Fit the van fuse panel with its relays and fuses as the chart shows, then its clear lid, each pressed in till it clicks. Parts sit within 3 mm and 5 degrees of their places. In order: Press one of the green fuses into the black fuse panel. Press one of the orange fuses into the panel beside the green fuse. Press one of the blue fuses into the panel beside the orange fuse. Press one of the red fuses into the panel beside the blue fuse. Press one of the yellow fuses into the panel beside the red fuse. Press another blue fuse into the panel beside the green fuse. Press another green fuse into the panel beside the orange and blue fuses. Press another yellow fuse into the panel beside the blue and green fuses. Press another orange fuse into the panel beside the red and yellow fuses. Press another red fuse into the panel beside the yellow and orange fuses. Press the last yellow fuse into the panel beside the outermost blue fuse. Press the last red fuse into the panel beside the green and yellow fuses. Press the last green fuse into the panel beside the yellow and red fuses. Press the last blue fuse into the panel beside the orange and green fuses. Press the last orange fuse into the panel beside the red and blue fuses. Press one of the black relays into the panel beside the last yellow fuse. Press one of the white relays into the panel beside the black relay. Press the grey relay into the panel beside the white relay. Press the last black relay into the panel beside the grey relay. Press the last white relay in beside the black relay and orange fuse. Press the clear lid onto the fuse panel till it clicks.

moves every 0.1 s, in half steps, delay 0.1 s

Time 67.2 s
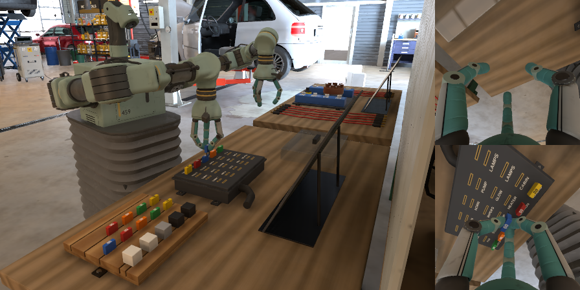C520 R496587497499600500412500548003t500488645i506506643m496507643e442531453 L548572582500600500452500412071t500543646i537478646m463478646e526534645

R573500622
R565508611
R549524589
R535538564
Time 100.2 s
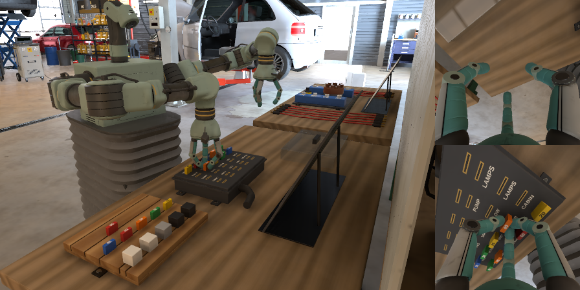C520 R492600486500600500412500547009t500485645i507509643m492509643e435539445 L548572582500600500452500412071t500543646i537478646m463478646e526534645

R497480500i501500500m499500500
R496468499
R487452484
R475444466
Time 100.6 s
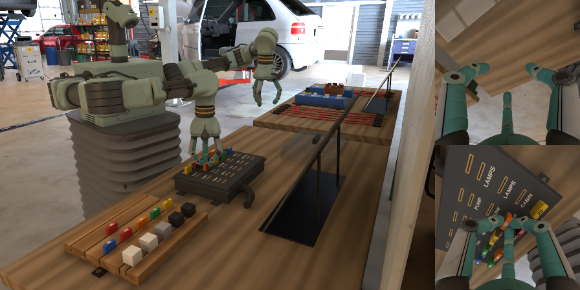C520 R492597486500600500411500546011t500485645i508509643m491509643e435537445 L548572582500600500452500412071t500543646i537478646m463478646e526534645

R452452435t500499501i504501502m496501502
R432468406t500497501i506501502m494501502e418486446
R418484387t500497501i507501502m494501502
R413494378500502500500t500497501i505500502m495501502
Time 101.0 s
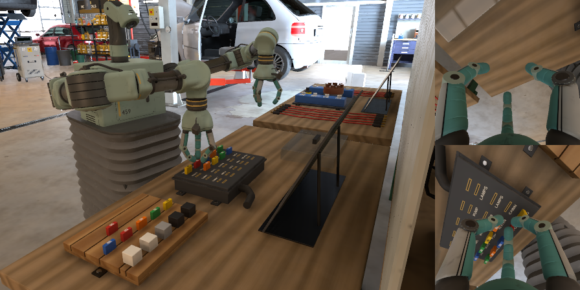C520 R484591474500600500412500547018t500482645i513510645m486509645e423533438 L548572582500600500452500412071t500543646i537478646m463478646e526534645

R410500375i504500501
R410502375i502500501m498500501
R410504375
R410504375
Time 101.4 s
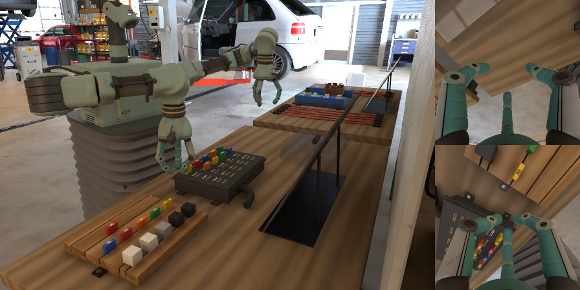C520 R471591455500600500412500547023t500481646i517510646m484510646e405533430 L548572582500600500452500412071t500543646i537478646m463478646e526534645

R410504375
R410504372500502500500
R410504372
R411504374
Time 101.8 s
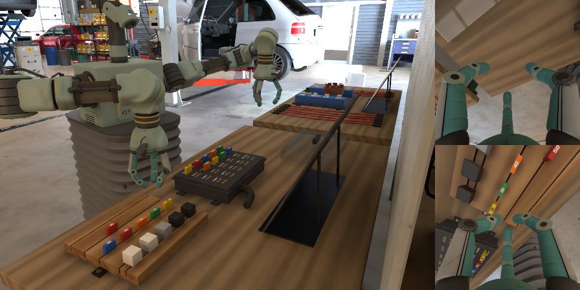C520 R457592436500600501412500548023t500481646i517510647m483510646e387534426 L548572582500600500452500412071t500543646i537478646m463478646e526535645

R416506381
R421510392
R432520409
R447526426
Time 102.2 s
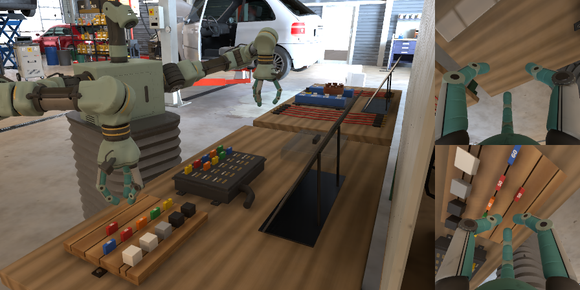C520 R445594418500600501412500548023t500481646i517510647m483510646e374535425 L548572582500600500452500412071t500543646i537478646m463478646e526535645

R463530452
R479530473
hold
hold
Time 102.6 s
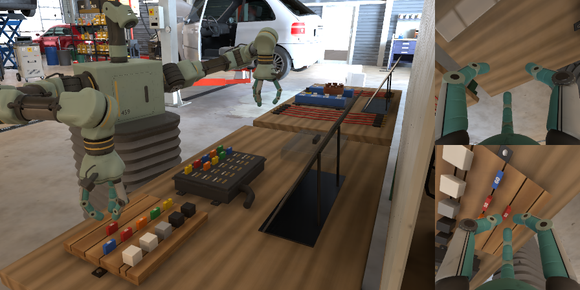C520 R440599412500600501412500548023t500481646i517510647m483510646e371538425 L548572582500600500452500412071t500543646i537478646m463478646e526534645

R497502500
hold
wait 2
R500512500
R501526501500502500500
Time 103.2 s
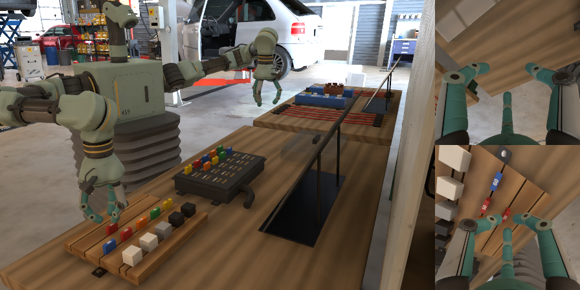C520 R440599412500600500412500548023t500481646i517510647m483510646e371538425 L548572582500600500452500412071t500543646i537478646m463478646e526534645

R501534501
R500534503t500503500i497498500m503498500
R499526501499500499500t500504500i496497500m504498500
R499518501t500504500i496497500m504497500
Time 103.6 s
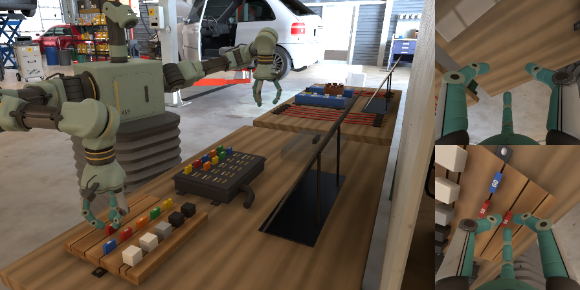C520 R441605412500600500413500549020t500482646i515509647m485509647e371541425 L548572582500600500452500412071t500543646i537478646m463478646e526534645

Rt500504500i496497500m504497500
R499504501t500500501i495497500m504497500
Rt500499500i500500499m505497500
Ri501500500m505497500
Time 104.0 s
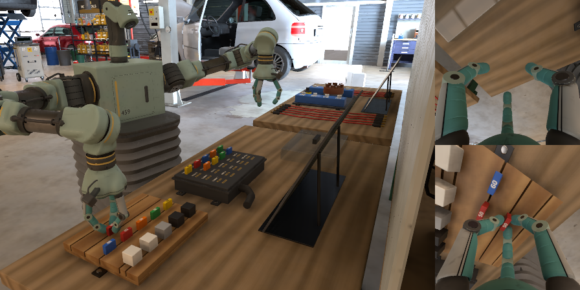C520 R441606412500600500413500549012t500484647i511507647m489507647e371542425 L548572582500600500452500412071t500543646i537478646m463478646e526534645

Ri502501500m505497500
Rm506496499
Rt500509496i490494494m511493492
R497496500t500524486i471483478m528483475
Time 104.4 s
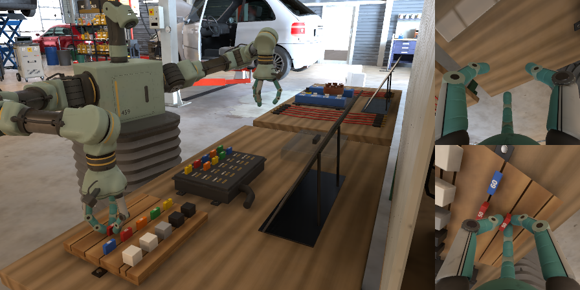C520 R441607412500600500413500549011t500483647i512507647m494505648e371542424 L548572582500600500452500412071t500543646i537478646m463478646e526534645

R497486500t500536474i461477460m537476456
R499468501t500537471i461477455m537475451
R500442503i462477456
R506420509t500535473
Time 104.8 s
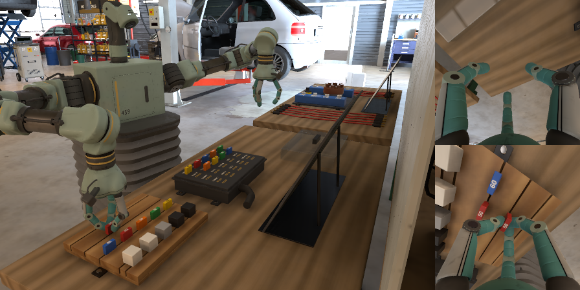C520 R441604412500600500413500549002t500487645i507505644m498505645e371540425 L548572582500600500452500412071t500543646i537478646m463478646e526534645

R521410533
R539412560
R559434588
R570458605
